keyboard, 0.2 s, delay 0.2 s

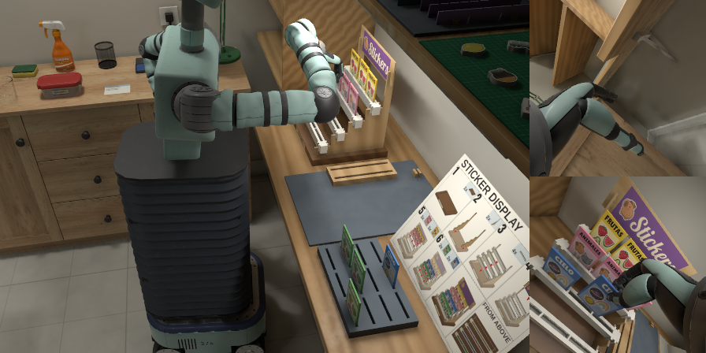R 200 764 1454, 7 100 2, 97 -7 23, 1, tips 13 33 104, 17 47 106, 4 45 105. L -194 1116 1719, 45 82 35, -64 57 -51, 81, tips 13 10 103, 18 -89 104, 3 -90 105. Base. Camera 1844, 0 62 79, 100 1 0

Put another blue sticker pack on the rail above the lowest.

R> f4 x1
